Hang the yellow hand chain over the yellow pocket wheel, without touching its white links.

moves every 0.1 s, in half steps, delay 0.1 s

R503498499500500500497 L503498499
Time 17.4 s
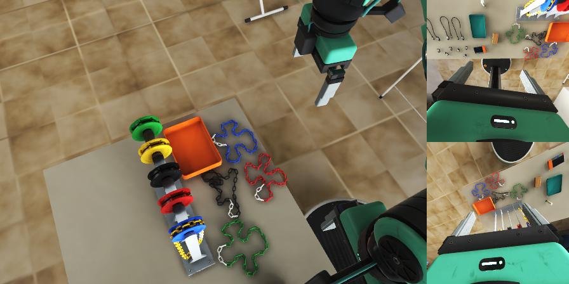C562 R546624351499600500524500403110e593570432 L548625267500600500477500597110e594590188

R499502497491502499500
R493510496475506499500
R488514497463508499500
R487514499461508500495
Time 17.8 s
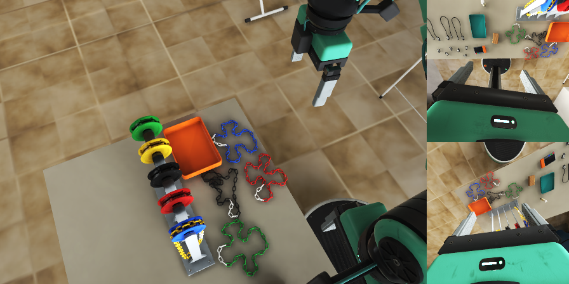C562 R545626350500599488521489403107e593574435 L548625267500600500477500597110e594590188

R488514497462508498500
R489514496462508498500
R488512493462508498500
R486510492462510498495
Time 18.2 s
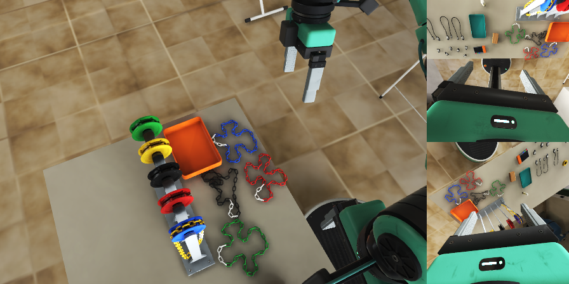C562 R541629350500592461515461409102e594588446 L548625267500600500477500597110e594590188

R485508493463510499500
R483504494463512499500
R483504494463512499500
R484504495465512500495
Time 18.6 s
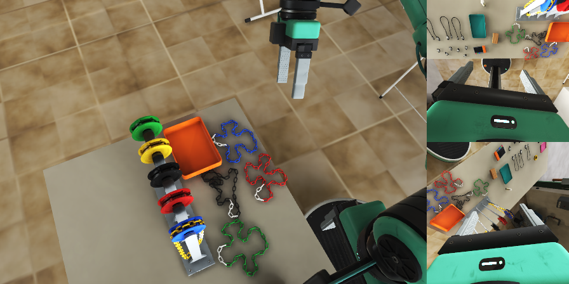C562 R537631349497578437508438422097e596603454 L548625267500600500477500597110e594590188

R485504493465512500500
R483502494463512499500
R480502495463512499500
R479502497464514497495
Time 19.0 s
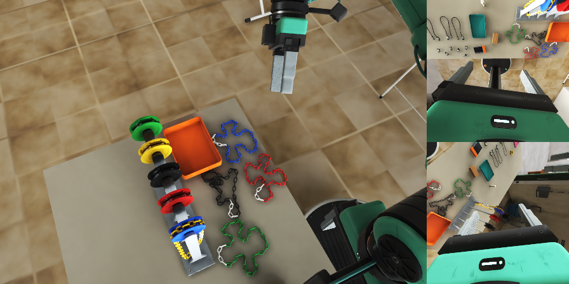C562 R533632348491559420502419441092e599617459 L548625267500600500477500597110e594590188

R479502497464514497500
R478502498464516497497
R477500500464516497500
R477502500464516497500
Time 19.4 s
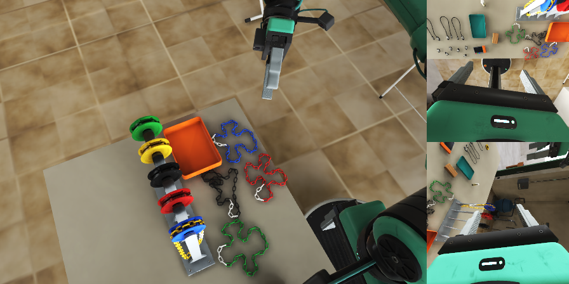C562 R527633348483536408494407464084e602629462 L548625267500600500477500597110e594590188

R477504500464516497500
R477506500465516496495
R476506502466518494500
R476508502467518492497
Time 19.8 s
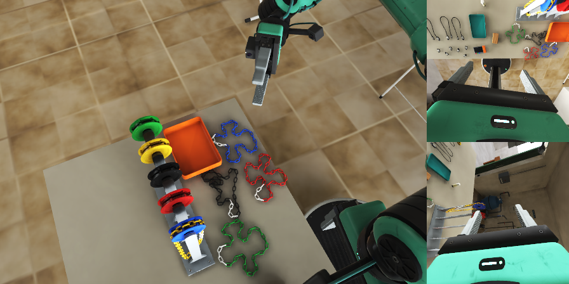C562 R522634349473513405489401490079e605636463 L548625267500600500477500597110e594590188

R479508504472516492500
R486506503480512495500e498510499 Le496502502
R492504502485510498500e499522497
R493502500488508497500
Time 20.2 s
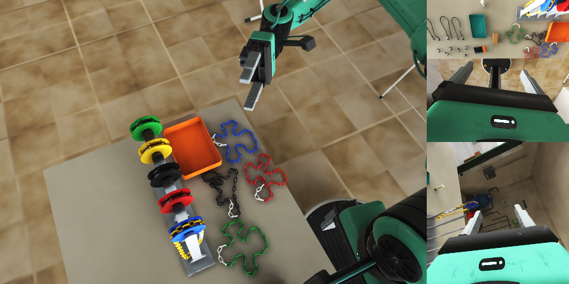C562 R517636349464497407484402509076e606639463 L548625267500600500477500597110e594590188

R493504500486506496497
R490508501481510493500e499578490
R484516500476514490497e501610482
R480522498470518487500e501626471
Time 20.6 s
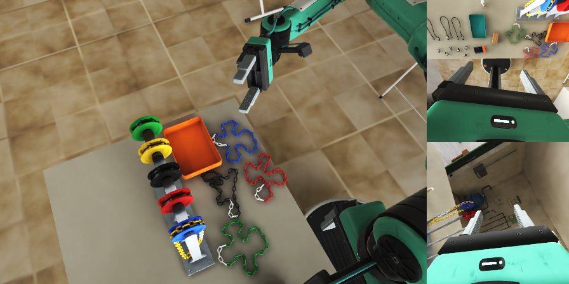C562 R514638350457487411481404523070e606649462 L548625267500600500477500597110e594590188

R477524496469518486496e502628462
R477530496470518484500e503622453
R478532494471518483497e506614448
R481536489472518481500e506600448
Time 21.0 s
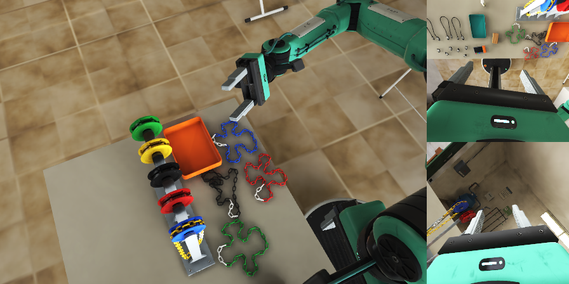C562 R508644349444474421476414546063e607675455 L548625267500600500477500597110e594590188

R483538485474518477497e503584448
R486544480475516476500
R488546477475516476496
R491552469479514473500
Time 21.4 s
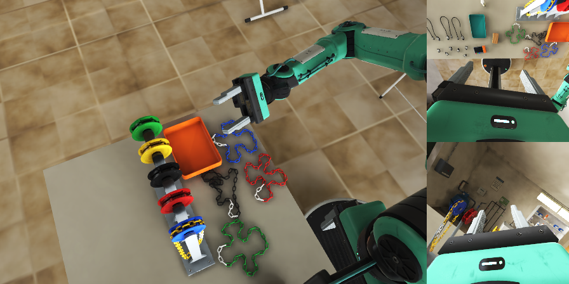C562 R504653346430470435469430564056e608694444 L548625267500600500477500597110e594590188

R495554462480512472497
R501554456481510470500
R508556449482508468496
R514556441486506466500
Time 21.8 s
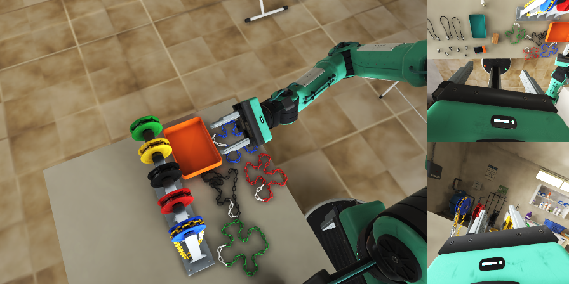C562 R502665338420477445463448577049e608705434 L548625267500600500477500597110e594590188

R517558436487506464496
R524556428489502463500e481532449
R534552420491498464496e478530447
R535550414493496465500e471528443
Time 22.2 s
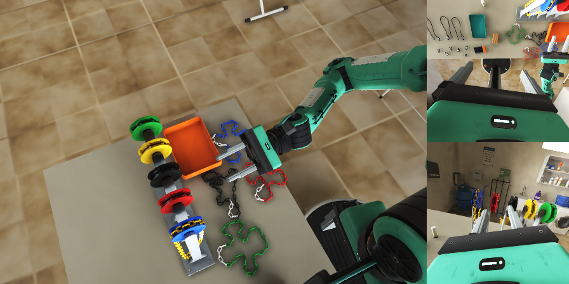C562 R506677324414494449454467582041e606713424 L548625267500600500477500597110e594590188

R528550410493496465494e467530434
R509548415491500469500e473534416
R485548421488508474500e486542398
R479536445490508482500e494532417
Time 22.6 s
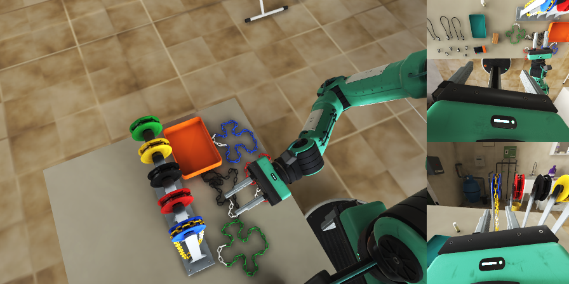C562 R509688306415510449448484584035e601720409 L548624267500600500477500597110e594590188

R491516476493504491500e498514461
hold
R502498504
hold
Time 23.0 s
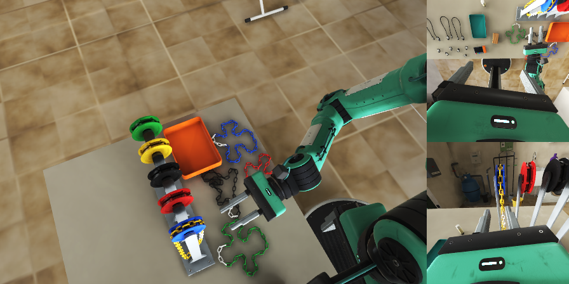C562 R507692301414513451450491586035e601724399 L548625267500600500477500597110e594590188

R496498500
R490498497500502500500
R481498493497504501500
R474500489494506499497
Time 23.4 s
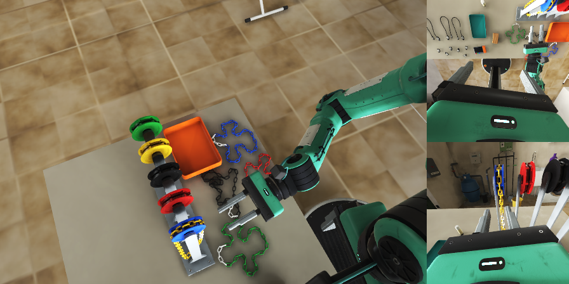C562 R505692301414513451450491586035e600724398 L548625267500600500477500597110e594590188

R464500486494508499500
R458500484494510499500
R456500483493508496500e482506448
R460500485493508496500e485506451
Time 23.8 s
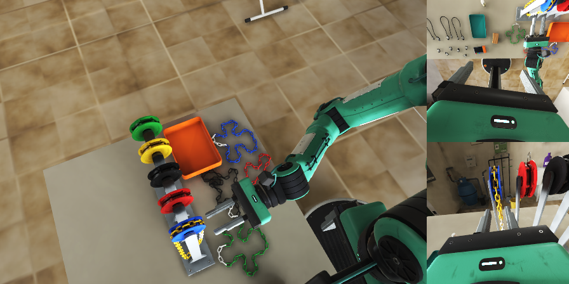C562 R497693298411512456455496589032e597725390 L548625267500600500477500597110e594590188

R469498489494506499500
R481500493496506500500 L504498500
R490498497
hold
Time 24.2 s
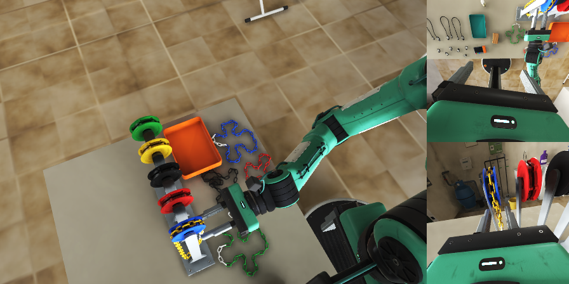C562 R490693295409512459459500591032e595726382 L548625267500600500477500597110e594590188

hold
R502498501500500500468
hold
hold
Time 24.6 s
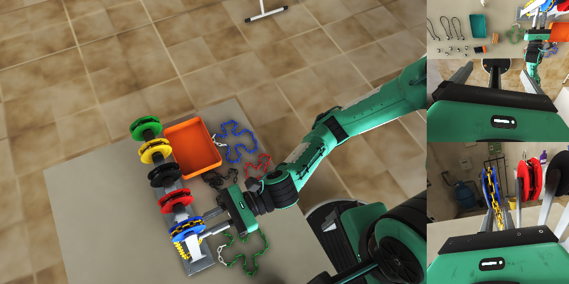C562 R490693295409512460459500591012e595726382 L548625267500600500477500597110e594590188

hold
hold
hold
hold
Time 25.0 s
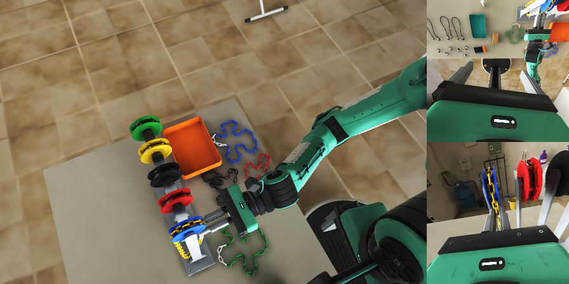C562 R490693295409512460459500591010e595726382 L548625267500600500477500597110e594590188

hold
R503496502
hold
R503496502
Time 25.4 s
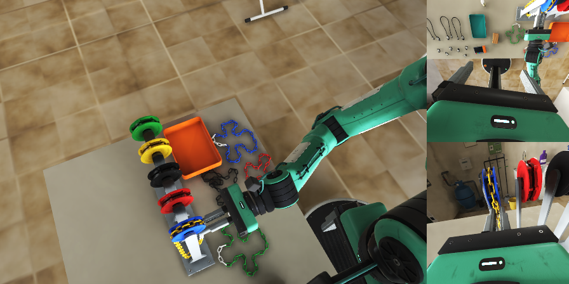C562 R490693295409512460459500591010e595726382 L548625267500600500477500597110e594590188

hold
hold
hold
hold
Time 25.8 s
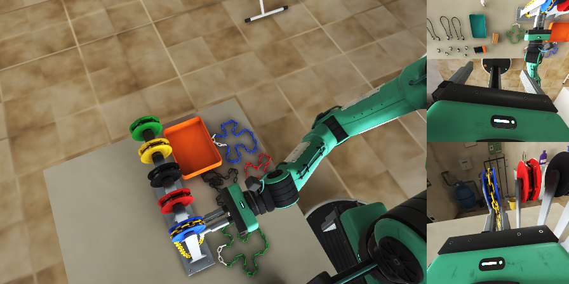C562 R490693295409512460459500591010e595726382 L548625267500600500477500597110e594590188

hold
hold
hold
hold
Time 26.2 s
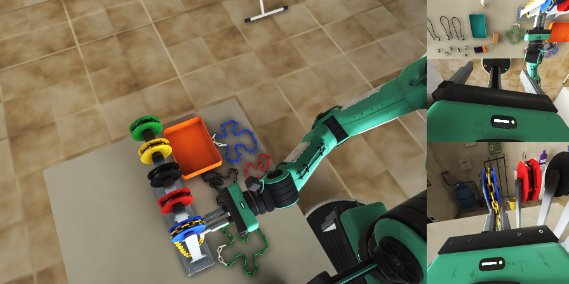C562 R490693295409512460459500591010e595726382 L548625267500600500477500597110e594590188

hold
R510492503502500497500
R518486509505500496500
R527474516508498491500
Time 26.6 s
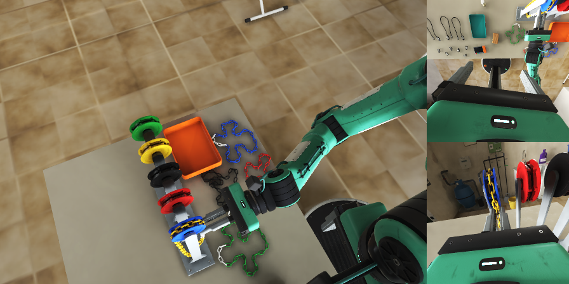C562 R491692296410514460459500591010e595726382 L548625267500600500477500597110e594590188

R533458522511498486500
R534440525515498479500e443468517
R528428524517496475500e420454506
R511418516518496474500e385426508
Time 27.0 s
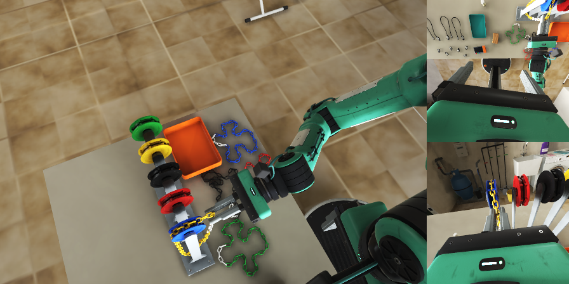C562 R497682300412527460458497591010e588722387 L548624267500600500477500597110e594590188

R494412510519496472500e373410494
R476414504520498475500e384408475
R467422497518498478500e395398477
R460432490514498480500e411404477
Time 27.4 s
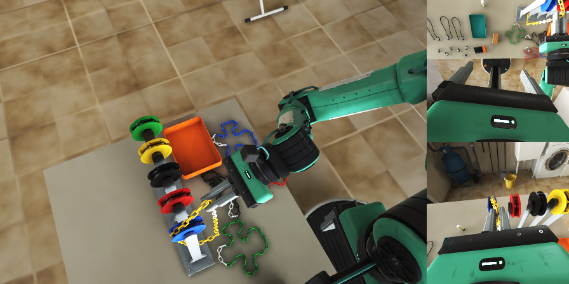C562 R495665302421549464455493589010e564705386 L547625267500600500477500597110e594590188

R453444486510498483500e428410480
R445458479507498488500e443420482
R439462477507500492500
R443472482507500492500
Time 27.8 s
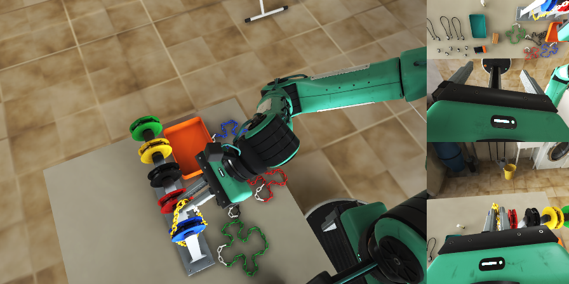C562 R484655299427560467453491588010e548686382 L548625267500600500477500597110e594590188

R452476490504498493500
R470484503502498497500
R487490513
R511494521e499492525
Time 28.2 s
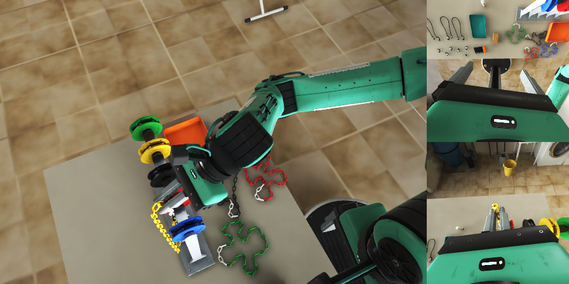C562 R474651297430564468452491587010e543677377 L548625267500600500477500597110e594590188

R535500523e501490540
R557502525e508500542
R571504526
R579506528e514510539
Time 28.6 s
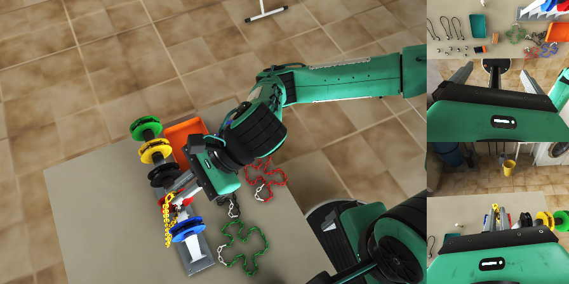C562 R482651302430564468452491587010e544676385 L548625267500600500477500597110e594590188

R581506532501500498500e512494554
R575506538e514492555
R567504545
R544504552
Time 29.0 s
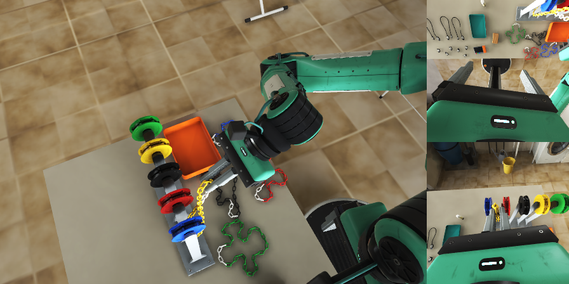C562 R498653309430564468452490587010e547677396 L548625267500600500477500597110e594590188

R517506561
R485506575
R464506588e540502573
R451506594
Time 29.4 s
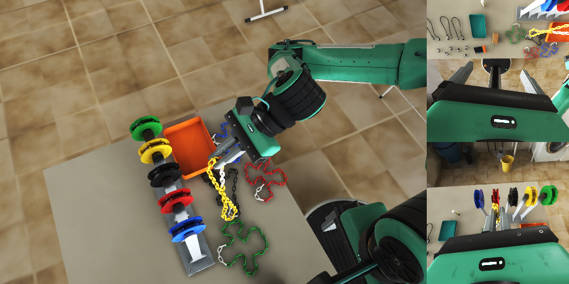C562 R499654323430564469452491587010e553678408 L548625267500600500477500597110e594590188

R448508595
R446508594
R447506592e540492554
R454504580e532494540
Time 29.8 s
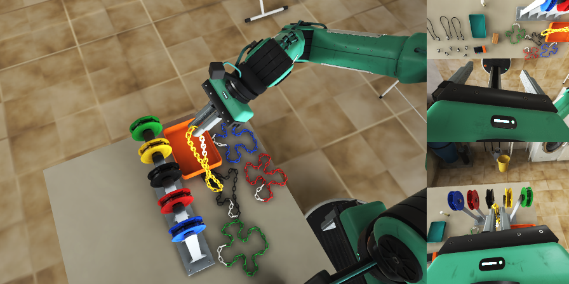C562 R487656343430564468452491587010e562676424 L548625267500600500477500597110e594590188

R463504566e524494531
R475502546
R485498528
R495496513
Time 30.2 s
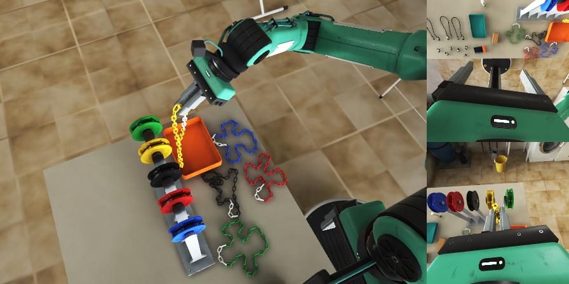C562 R480658356430564468452491587010e568675432 L548625267500600500477500597110e594590188

hold
hold
hold
hold
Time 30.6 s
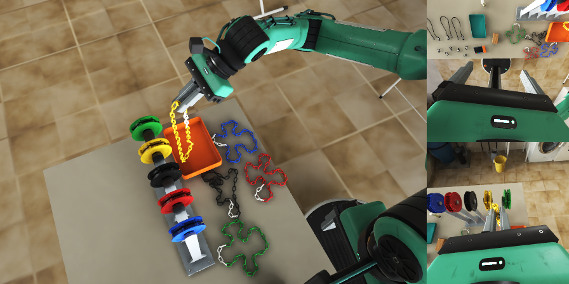C562 R479658357430564468452491587010e569674433 L548625267500600500477500597110e594590188

hold
R505498496
R506498494
hold
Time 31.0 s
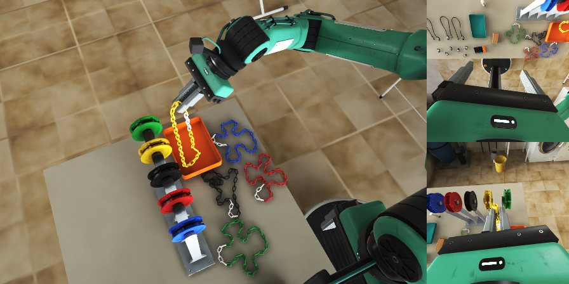C562 R479658357430564468452491587010e569674433 L548625267500600500477500597110e594590188

R504496498
hold
hold
hold
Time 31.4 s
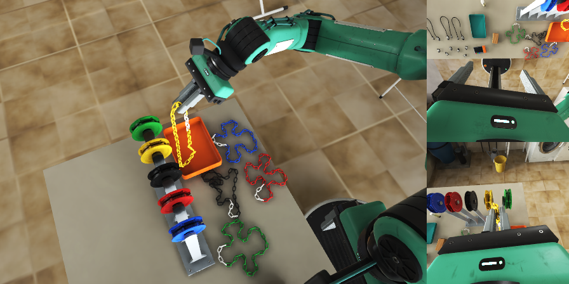C562 R479658357430564468452491587010e569674433 L548625267500600500477500597110e594590188

hold
hold
hold
hold
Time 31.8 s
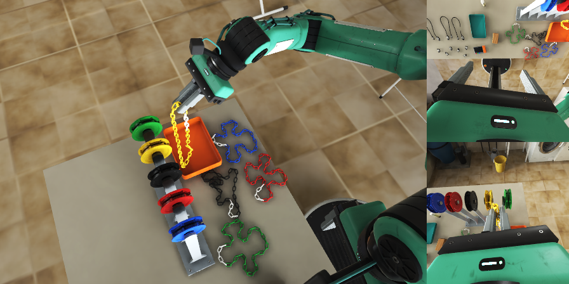C562 R479658357430564468452491587010e569674433 L548625267500600500477500597110e594590188

hold
hold
hold
hold
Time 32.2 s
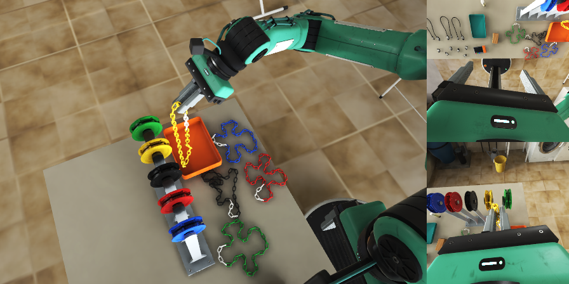C562 R479658357430564468452491587010e569674433 L548625267500600500477500597110e594590188

hold
hold
hold
hold
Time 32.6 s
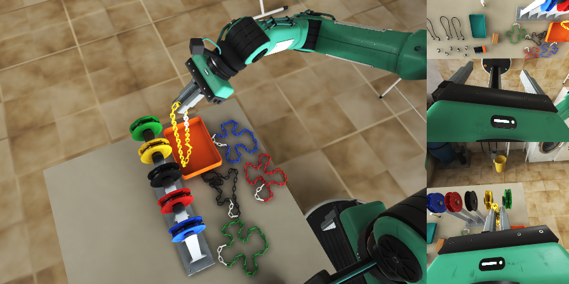C562 R479658357430564468452491587010e569674433 L548625267500600500477500597110e594590188

hold
hold
hold
hold
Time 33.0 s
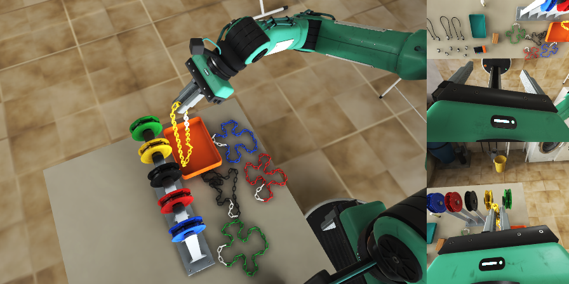C562 R479658357430564468452491587010e569674433 L548625267500600500477500597110e594590188

hold
hold
hold
hold
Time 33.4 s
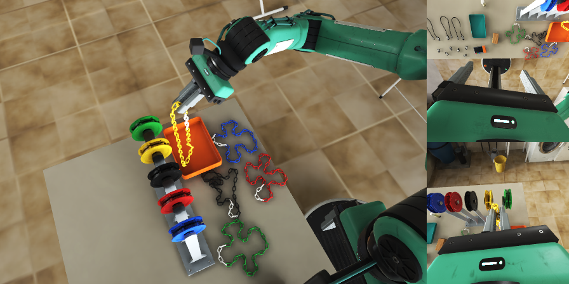C562 R479658357430564468452491587010e569674433 L548625267500600500477500597110e594590188

hold
hold
hold
hold
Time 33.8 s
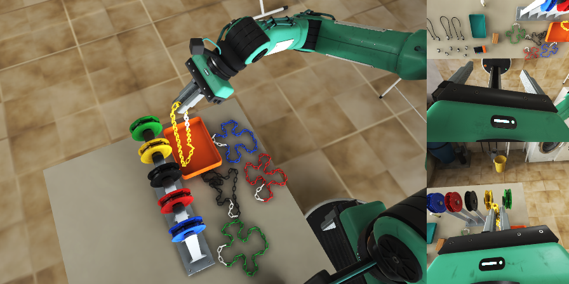C562 R479658357430564468452491587010e569674433 L548625267500600500477500597110e594590188

hold
hold
hold
hold
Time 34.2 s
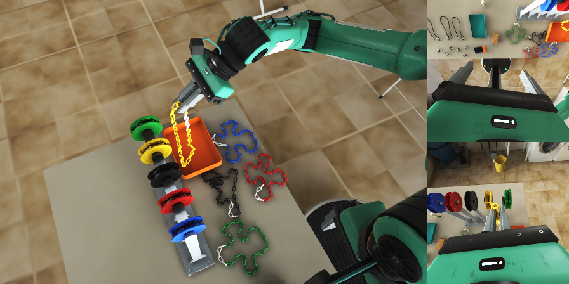C562 R479658357430564468452491587010e569674433 L548625267500600500477500597110e594590188

hold
hold
hold
hold
